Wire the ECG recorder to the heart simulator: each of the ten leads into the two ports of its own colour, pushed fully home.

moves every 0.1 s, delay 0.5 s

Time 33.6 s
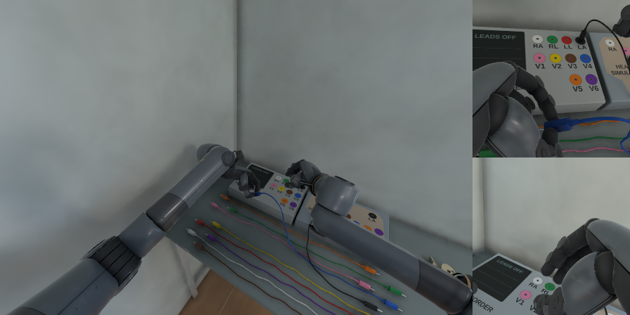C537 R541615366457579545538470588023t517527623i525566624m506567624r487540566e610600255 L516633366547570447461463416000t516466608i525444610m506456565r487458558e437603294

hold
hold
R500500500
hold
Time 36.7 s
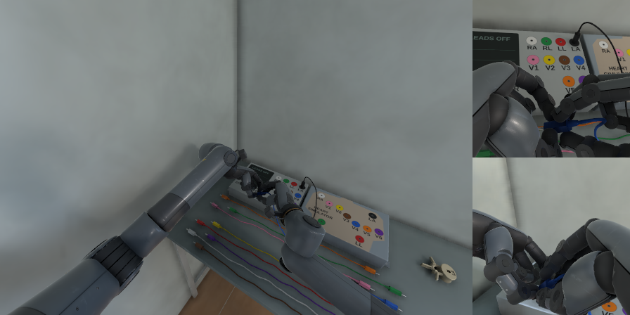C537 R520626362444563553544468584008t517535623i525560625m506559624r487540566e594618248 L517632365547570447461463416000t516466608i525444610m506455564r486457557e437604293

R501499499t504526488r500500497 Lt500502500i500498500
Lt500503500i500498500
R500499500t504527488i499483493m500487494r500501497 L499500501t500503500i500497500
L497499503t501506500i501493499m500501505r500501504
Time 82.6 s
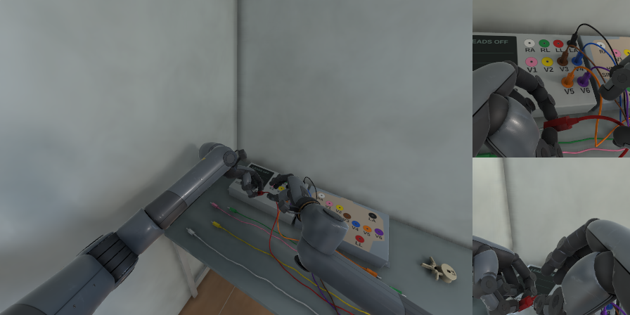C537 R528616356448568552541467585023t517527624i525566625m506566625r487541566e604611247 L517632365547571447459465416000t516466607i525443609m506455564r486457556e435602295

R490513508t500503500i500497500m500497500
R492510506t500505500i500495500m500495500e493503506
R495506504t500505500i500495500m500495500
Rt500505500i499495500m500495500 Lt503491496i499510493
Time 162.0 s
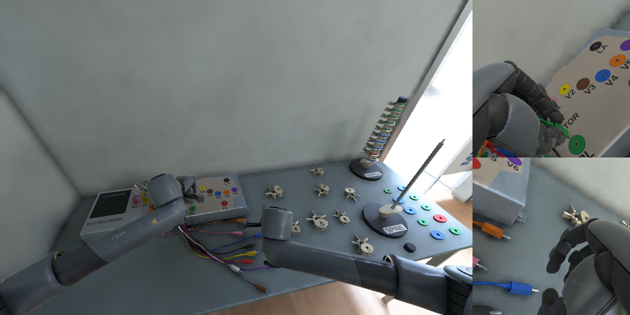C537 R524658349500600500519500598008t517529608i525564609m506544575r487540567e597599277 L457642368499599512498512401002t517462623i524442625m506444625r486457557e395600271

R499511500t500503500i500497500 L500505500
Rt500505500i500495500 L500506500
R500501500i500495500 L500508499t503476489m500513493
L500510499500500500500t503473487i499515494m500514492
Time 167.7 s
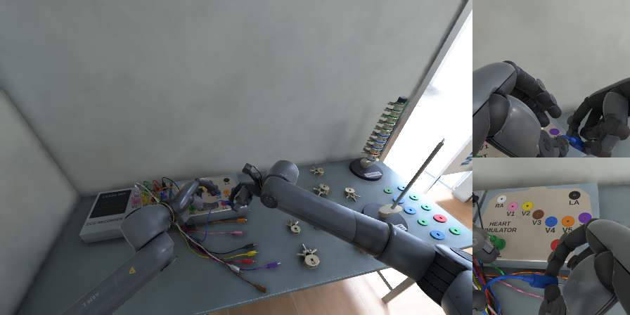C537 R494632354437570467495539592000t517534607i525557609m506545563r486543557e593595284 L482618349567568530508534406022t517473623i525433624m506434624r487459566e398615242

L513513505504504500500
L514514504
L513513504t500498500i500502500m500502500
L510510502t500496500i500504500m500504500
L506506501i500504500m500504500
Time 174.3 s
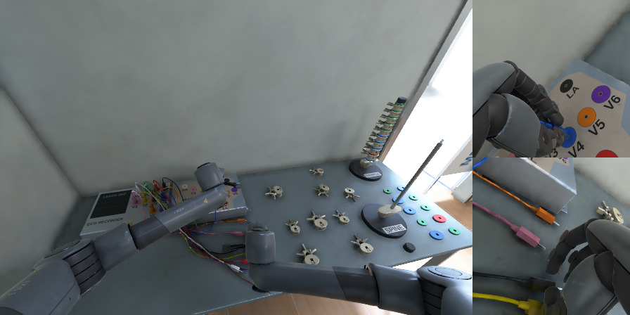C537 R512668340500600500512500599001t517534606i525559609m506544575r487540566e592602280 L480647388494599512497511401003t517462623i524445624m506441624r486457556e421602292

Ri499496499m500500497r500500497 L499518501
R502509500t500501502i500497500m500500497 L498518500
Rr500501498
hold
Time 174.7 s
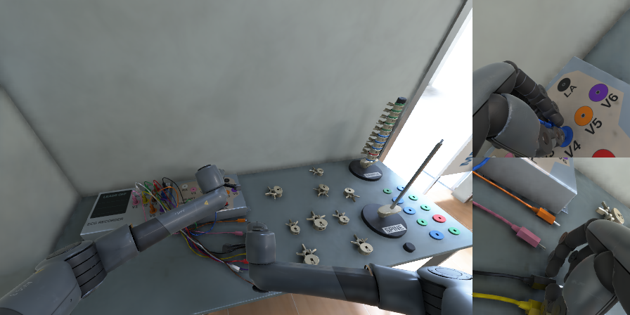C537 R512668341499600501511500599000t517535605i525558609m506544575r487540566e592602280 L480649389494599512497512401002t517462622i524445624m506441624r486457556e422603292

hold
Rt500500501i500498500 L498509500t502483494i499508497m500510496
Rt500499500i500499500 L498501500t500498500i500501500m500501500
R502509500i500501500 L499499501t500501500i500500499m500500499
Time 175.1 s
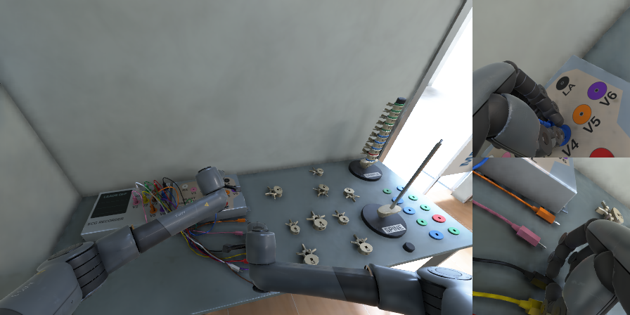C537 R512668341500600501512499599000t517535605i525556608m506544571r487540563e592602280 L480650389494599513497513401002t517461622i524445624m506441624r486457556e422603292

R503507499t500498501i500502500 Lt500501499i500499499m500500499
R503506499t500498501i500503500 L499499501t500502499i500499499m500499499
R502503500t500496501i500503500 L499496501t500502500i500498500m500498500
R501497500500503499500t500495502i500503500e499497503 L499486499t500508501i501492501m500494500r500502503e494493503
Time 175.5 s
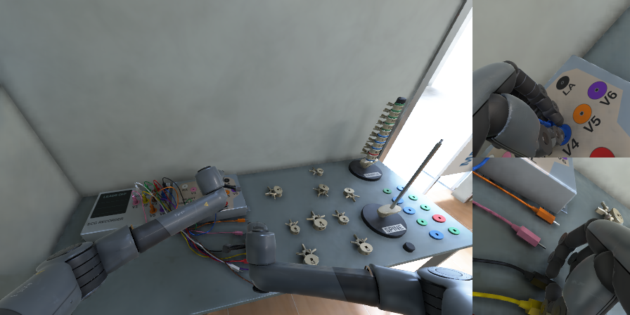C537 R512668340499600500511500599000t517534604i525556608m506544570r487541563e592602279 L480649388494599511497511401004t517462623i524444624m506439625r486457556e421603291

R499489501500505500500 L498475496i501491501r500503506
R496481504501509500500i500502500m500500501r500499501 L496464489500500499500t500506501m500497500r500502507
R494477506501514500500t500500501i500502500m500500502r500499502 L492458480500500497500i500498500r500501506
R492478507500516500500t500500501m500500503r500499503 L488459474502501493500m500501500r500500505
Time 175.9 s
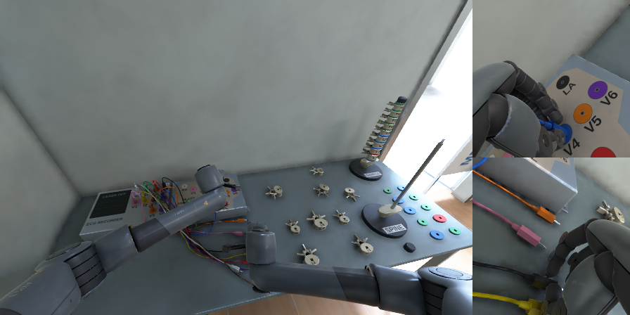C537 R513668339500600500512500599003t517532604i525560608m506544570r487541563e592602279 L480648387494599511497511401010t517465622i525441624m506437625r486457556e421602290

R491481509500515499500t500500501m500500503r500500503 L485465472504502488500
R487483513500515499500t500500501 L485473473505502484500e465503469
R484486516500514500500 L487480474505502482500
R487497514500509500500m500500501 L488484476505502482500
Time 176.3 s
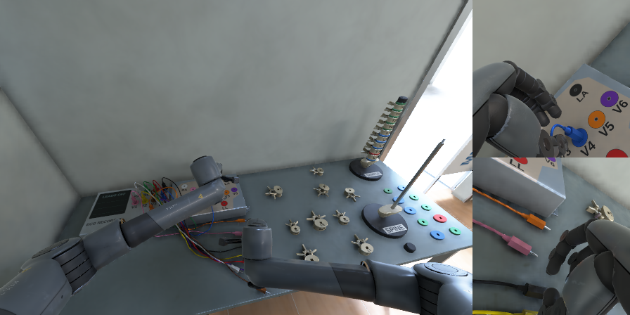C537 R511660341499600500528500596007t517529606i525562608m506544572r487540564e589602281 L477632381498599512498512401023t517472623i525433625m506433625r487460564e414599289

R493509508 L488486477505502482500
R498509503e496499503 L488487477505502482500
L488488477505502483500
L488488476505502483500
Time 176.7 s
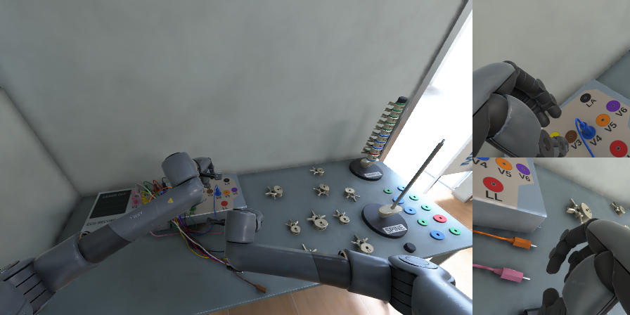C537 R506654346500600500546500589007t517529607i525563608m506544574r487540566e578604286 L473622371518597518498519402022t517472624i525433624m506434625r487459566e400601277

L487488473505502483500
L485487469505502483500
L484487466504502484500
L486489469503501489500
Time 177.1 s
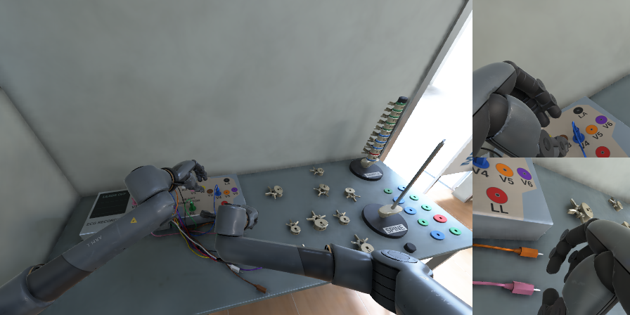C537 R504656348500600500548500587007t517529607i525563608m506544575r487540566e574603287 L468615360546585525502528404022t517472624i525433624m506434625r487459566e391603259

L490492477502500495500
L496497489e495492486
L500500497e496494497
Le498498501
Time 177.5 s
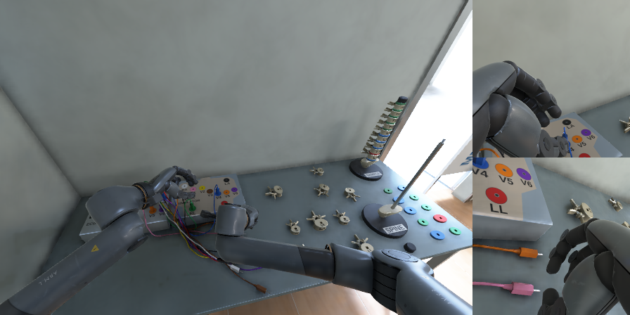C537 R504656348500600500548500588007t517529607i525563608m506544575r487540566e575603287 L462608347565570529507533406022t517472624i525433624m506434625r487459566e386603238

hold
R500501500
R500506502
R499512503500499500500
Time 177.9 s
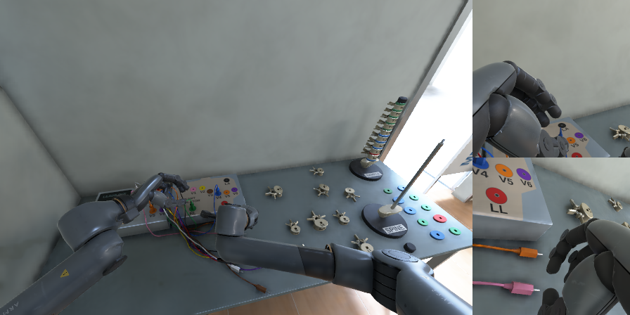C537 R504656348500600500548500588007t517529607i525563608m506544575r487540566e575603287 L461607343567568530508534406022t517472624i525433624m506434625r487459566e383600230

R500517503500498500500
R500519503500497500500
R500520502
R499519502
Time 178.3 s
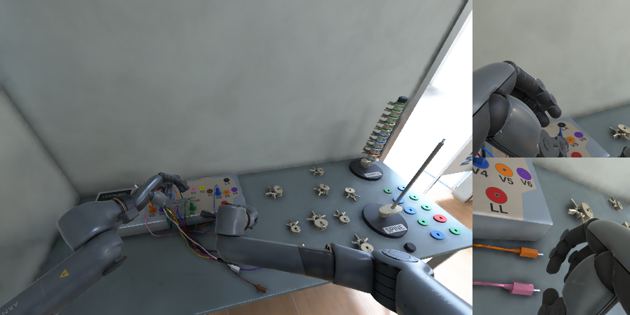C537 R504657349500600500548500588007t517529607i525563608m506544575r487540566e574604287 L461607343567568530508534406022t517472624i525433624m506434625r487459566e383600230

R499515501
R500510501
R501505500
L500500500
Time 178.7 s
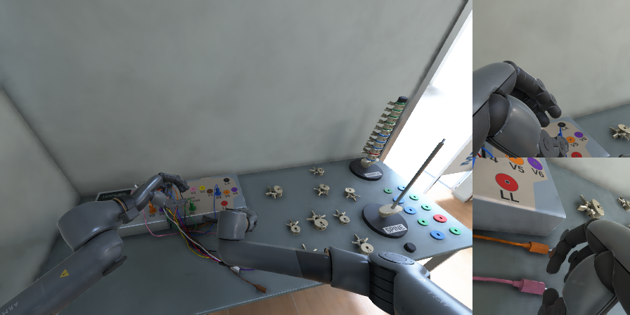C537 R504666350500600499546500589007t517529607i525563608m506544575r487540566e573605286 L461607343567568530508534406022t517472624i525433624m506434625r487459566e383600230

Rt500502501i500498501
Rt500504501i500496501
R500501500i500495500
Rt500503500i500495500
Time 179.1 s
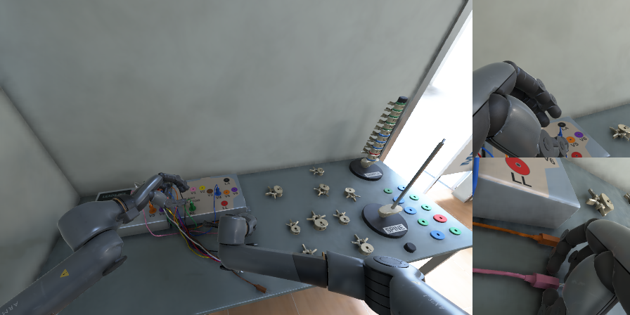C537 R504669350500600500546500589007t517530607i525563608m506544575r487540566e572606286 L461607343567568530508534406022t517472624i525433624m506434625r487459566e383600230

Rt500501499i500498499
R500502500500500500500t501505497i500494496m500500497r500500498
Rt501510495i499490494r500500497
Rt502511495m500500497
Rt502511495i499490495m500500497r500500497
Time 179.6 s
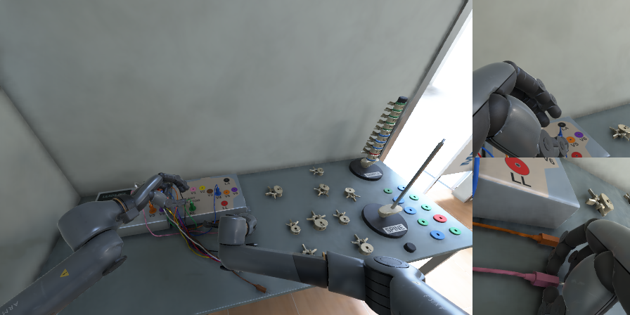C537 R504669351500600500546500589003t517532608i525559609m506544575r487540566e572607286 L461607343567568530508534406022t517472624i525433624m506434625r487459566e383600230

Rm500500497r500500497
Ri499490495m500500497r500500497
Rm500500497r500500497
hold
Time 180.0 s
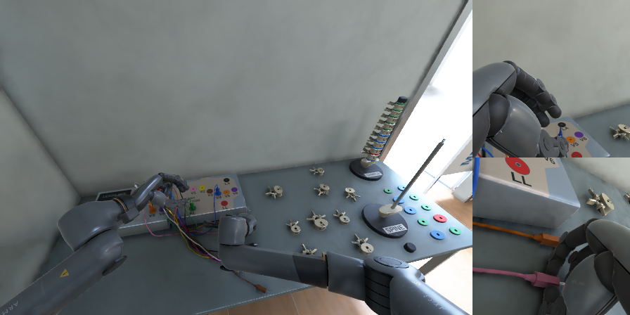C537 R504670350500600500546500589001t517533607i525558608m506544572r487540564e572607285 L461607343567568530508534406022t517472624i525433624m506434625r487459566e383600230

R500498500t503511496m500500497r500501497
R500488500e504494503 L503501501
R499477500500499502500m500500497e508491504 L507502502
R499470501498496508500m500501498r500501499e516491502 L511504503
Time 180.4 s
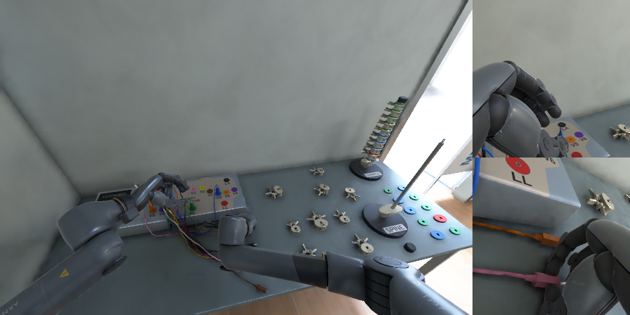C537 R504670350500600500546500589000t516534606i525557608m506544568r487540560e572607285 L461607343567568530508534406022t517472624i525433624m506434625r487459566e383600230

R499470502496493513500e523492498 L514505504
R499474502495492515500 L515506504
R498479502495492516500 L515506505
R498482502495492516500 L514507505500500499500
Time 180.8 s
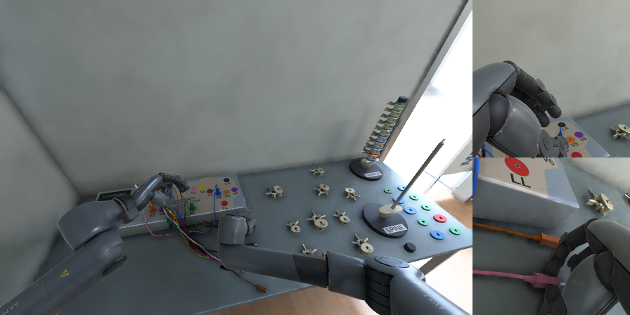C537 R504666350500600500545500589000t516534607i525557608m506544565r487541557e574605286 L462607343567568530508534406022t517472624i525433624m506434625r487459566e384601231

R498483502495492516500 L514506504
R498484503496492516500 L515507504
R498485503496492516500 L515507504
R496484503495492516500 L514507504
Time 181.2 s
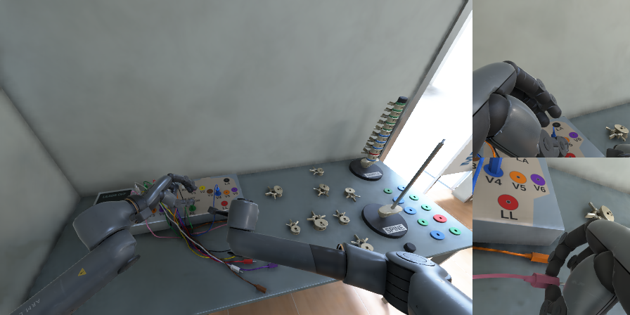C537 R502653351478597492533515593000t516534607i525557608m506545564r487542557e583602285 L468610345567568530508534406022t517472624i525433624m506434625r487459566e389607235

R495483503495492516500 L513507504
R494481504495492516500e508493500 L513509504
R492480504496493516500e505492503 L513509504
R491479504497495512500e501494504 L510507503
